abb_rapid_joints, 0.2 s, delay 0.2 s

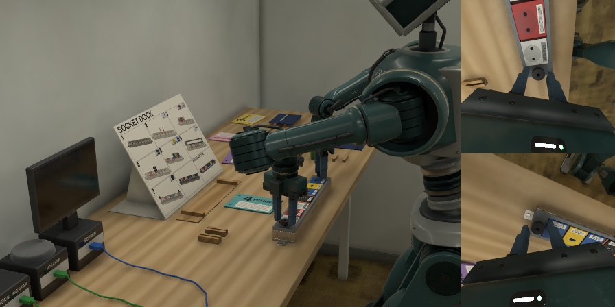R joints 72 72 -98 120 -108 72 -161, 346 -307 60, -1 -1 -100, -55 84 0, 36. L joints 78 28 -103 114 72 -78 158, 346 66 63, 0 1 -100, -93 37 0, 36. Torso joints 432. Base. Camera -105 1514 757, 36 -87 -32, -93 -38 -2
T_ROB_R: MoveAbsJ [72.2,71.7,-98.1,120.4,-107.9,72.4,-161.2], vmax, fine, tool0;
T_ROB_R: g_MoveTo 36.3;
T_ROB_L: MoveAbsJ [77.6,27.8,-103.3,114.3,71.7,-77.9,158.2], vmax, fine, tool0;
T_ROB_L: g_MoveTo 36.3;
Set_torso [432.1];
Set_base [0.0,0.0,0.0];

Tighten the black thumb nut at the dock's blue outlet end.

T_ROB_R: MoveAbsJ [72.6,71.7,-99.0,120.2,-107.8,71.8,-148.6], vmax, fine, tool0;
T_ROB_R: g_MoveTo 0.3;
T_ROB_L: MoveAbsJ [78.4,27.6,-104.5,114.2,71.9,-76.9,145.9], vmax, fine, tool0;
T_ROB_L: g_MoveTo 0.3;
Set_torso [433.8];
Set_base [0.1,-0.2,0.0];
